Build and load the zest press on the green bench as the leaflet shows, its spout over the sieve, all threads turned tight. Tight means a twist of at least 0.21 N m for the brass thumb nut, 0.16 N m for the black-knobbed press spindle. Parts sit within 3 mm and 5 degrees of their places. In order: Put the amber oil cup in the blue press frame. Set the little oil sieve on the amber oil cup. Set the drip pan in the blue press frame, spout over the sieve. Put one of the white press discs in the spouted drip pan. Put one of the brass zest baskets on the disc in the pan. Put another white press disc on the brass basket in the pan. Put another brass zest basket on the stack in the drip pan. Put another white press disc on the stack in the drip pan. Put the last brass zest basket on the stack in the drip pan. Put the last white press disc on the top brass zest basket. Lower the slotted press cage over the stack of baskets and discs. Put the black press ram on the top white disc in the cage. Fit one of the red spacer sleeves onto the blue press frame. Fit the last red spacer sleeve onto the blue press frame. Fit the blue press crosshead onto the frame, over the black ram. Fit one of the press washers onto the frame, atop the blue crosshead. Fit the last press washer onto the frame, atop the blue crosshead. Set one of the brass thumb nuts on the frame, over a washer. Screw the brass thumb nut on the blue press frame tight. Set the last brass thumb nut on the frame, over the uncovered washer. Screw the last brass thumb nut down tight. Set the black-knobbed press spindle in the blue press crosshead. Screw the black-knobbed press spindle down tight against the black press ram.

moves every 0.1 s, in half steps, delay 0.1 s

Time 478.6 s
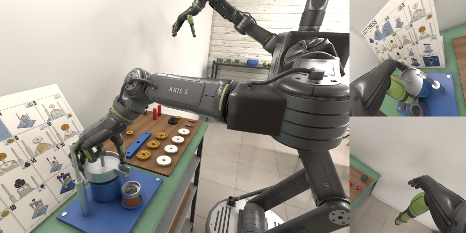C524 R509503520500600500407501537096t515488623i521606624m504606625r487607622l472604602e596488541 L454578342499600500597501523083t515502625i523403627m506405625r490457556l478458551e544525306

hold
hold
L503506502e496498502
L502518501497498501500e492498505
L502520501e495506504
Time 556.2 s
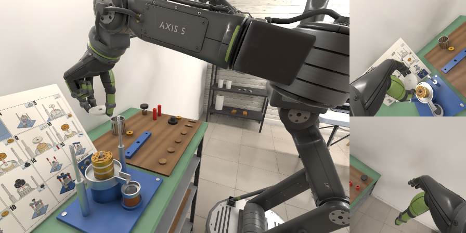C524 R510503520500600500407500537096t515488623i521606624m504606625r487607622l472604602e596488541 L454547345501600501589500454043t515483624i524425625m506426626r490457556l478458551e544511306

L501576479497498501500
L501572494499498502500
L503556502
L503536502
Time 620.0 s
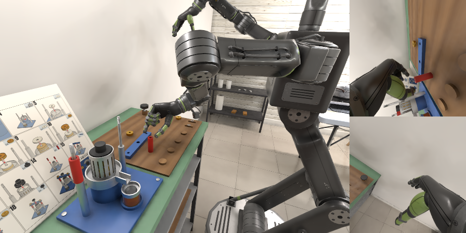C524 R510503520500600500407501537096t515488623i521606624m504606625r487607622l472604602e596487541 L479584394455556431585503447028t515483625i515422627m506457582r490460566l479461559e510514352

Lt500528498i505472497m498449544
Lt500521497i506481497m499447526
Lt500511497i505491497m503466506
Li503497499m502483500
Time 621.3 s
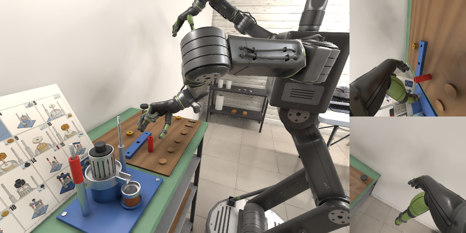C524 R510503520500600500407501537096t515488623i521606624m504606625r487607622l472604602e596487541 L478584394461572443583501444071t515495624i523411626m506407625r490460566l479461559e515513339

L499492495528506477500t500487500i500511500m500512500
L499492495528506477500t500490500i500510500m500512500
L499492495528506480500t500497500i500505500m500505500
L499492495528506480500t500498500i500503500m500505500
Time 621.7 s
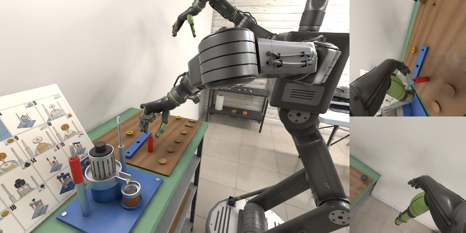C524 R510503520500600500407501537096t515488623i521606624m504606625r487607622l472604602e596487541 L478583393471586459581499441046t515483625i523423626m506421625r490460566l479461559e521513329

L499492495527506479500i500502500m500502500
L499492495527506479500t500493499i500505499m500504499r500500498l500500498
L500494493529506478500t500498500i500501500m500501500r500500501l500501500
L497494494529506478500t500501500i500499500m500501500r500500501
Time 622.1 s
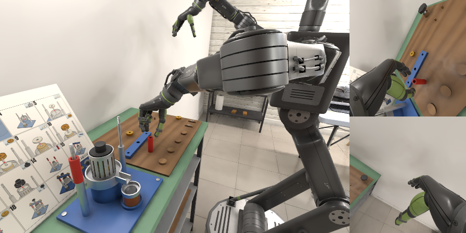C524 R510503520500600500407500537096t515488623i521606624m504606625r487607622l472604602e596487541 L478583393484596479578499437038t515479624i523427625m506424625r490460565l479461558e528513320

L497494494528504480500r500500501l500500501
L498494496524504484500
L499496497516504489500e510496492
L501498498509502493500
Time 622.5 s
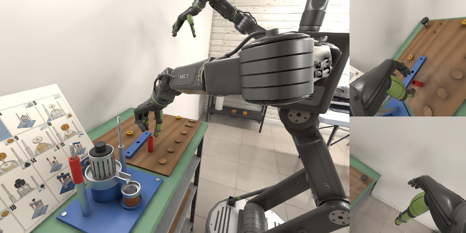C524 R510503520500600500407501537096t515488623i521606624m504606625r487607622l472604602e596487541 L478582393498600498575500434042t515482624i523425625m506425625r490460566l478461559e533514314

hold
hold
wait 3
L503498502
L505498503
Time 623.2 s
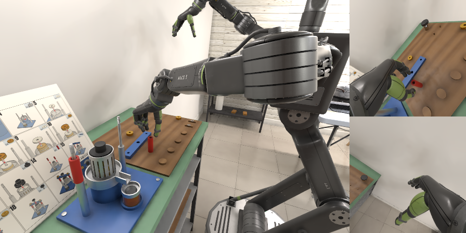C524 R510503520500600500407500537096t515488623i521606624m504606625r487607622l472604602e596487541 L478582393500600500575500434042t515482624i523425625m506425625r490460566l478461559e534513313

hold
hold
hold
L501510498t500495500i500505500m500505500
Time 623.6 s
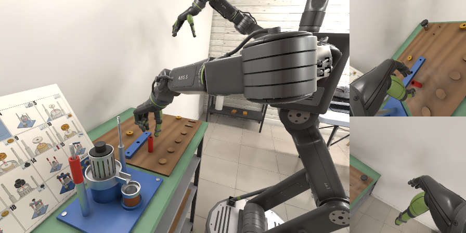C524 R510503520500600500407501537096t515488623i521606624m504606625r487607622l472604602e596487541 L478582393500600500575500434042t515482624i523425625m506425625r490460566l478461559e534513313

L501522498
L503528499t500495500i500505500m500505500
L503528499t500496500i500505500m500505500
L501524498t500496500i500505500m500505500
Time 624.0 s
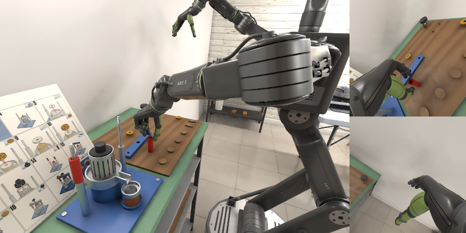C524 R510503520500600500407501537096t515488623i521606624m504606625r487607622l472604602e596487541 L478588393500600500575500434030t515476624i523431625m506431625r490460566l478461559e533515314

L501518498t500496500i500505500m500505500
L502508501t500496500i500505500m500505500
Lt500496500i500505500m500505500
L503498499t500496500i500505500m500505500
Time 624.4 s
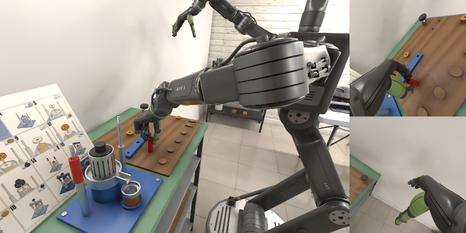C524 R510503520500600500407501537096t515488623i521606624m504606625r487607622l472604602e596487541 L478591393500600500575500434019t515471624i524438625m506437625r490460566l478461559e532516315

Lt500496500i500505500m500505500
Lt500495500i500505500m500505500
Lt500498500i500501500m500501500
Lt501493498i499503499m500502499r500500499
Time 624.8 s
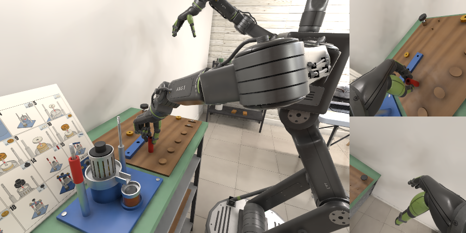C524 R510503520500600500407500537096t515488623i521606624m504606625r487607622l472604602e596487541 L478591393500600500575500434013t515470625i524441626m506441626r490460566l478461559e532516315

Lt501487496i499505498m500505497r500500497l501500497
Lt501485495i499507497m499507496
Lr500500497
Lt502485495i498509497m499508497r500500497l501500498
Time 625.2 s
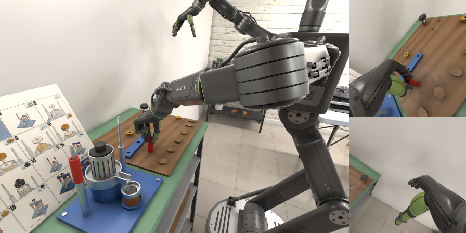C524 R510503520500600500407501537096t515488623i521606624m504606625r487607622l472604602e596487541 L478591393500600500575500434011t515467624i524441625m506441625r490460563l479461557e532516315

Lt502486496l501500498
L502494501r500500497l500500498
L502476501r500500497l500500498
L501452498
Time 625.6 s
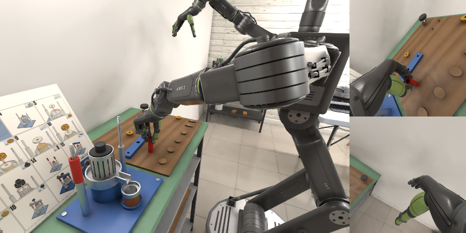C524 R510503520500600500407501537096t515488623i521606624m504606625r487607622l472604602e596487541 L478590393500600500575500434010t515467624i524442626m505442625r490460560l479461554e532516315

L500434493500498500500m500506497r500499498l500499498
L495422485500494500500
L487418471500490500500e517482487
L479416457498486499500r500499498l500499499e521482484
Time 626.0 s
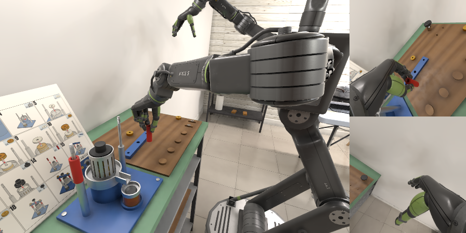C524 R510503520500600500407501537096t515488623i521606624m504606625r487607622l472604602e596487541 L476574389500600500578500437010t515468624i524442626m505442625r490459558l479460552e537512311

L471412446500484500500e525486482
L474414443500484500500
L472410442500482500500r499498499l500499499
L474412443498482499500
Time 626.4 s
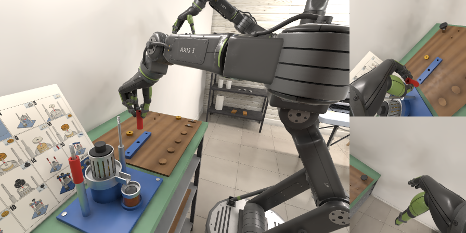C524 R510503520500600500407501537096t515488623i521606624m504606625r487607622l472604602e596487541 L471557378500600501584501446010t515468624i524442626m505442625r490459556l478459551e541510308

L473412444498482499500
L473414447500482500500
L476422451500484500500
L480436456500486500500
